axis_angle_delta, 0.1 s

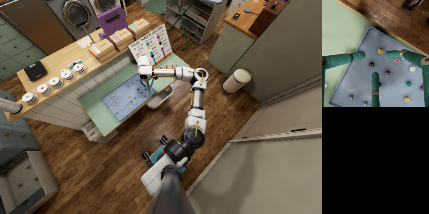R 592 -307 88, 0 -1 -100, -2 100 -1, 46, tips 0 -29 199, 25 15 200, -25 15 200. Base. Camera 129 -46 951, 27 -23 -93, -66 -75 0

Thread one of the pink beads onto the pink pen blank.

position: -0.6 4.8 -2.9; rotation: 0.99 0.02 0.14 0.4; thumb: 0.0 0.0 0.0; index: 0.0 0.0 0.0; middle: 0.0 0.0 0.0
base: 0.0 0.0 0.0
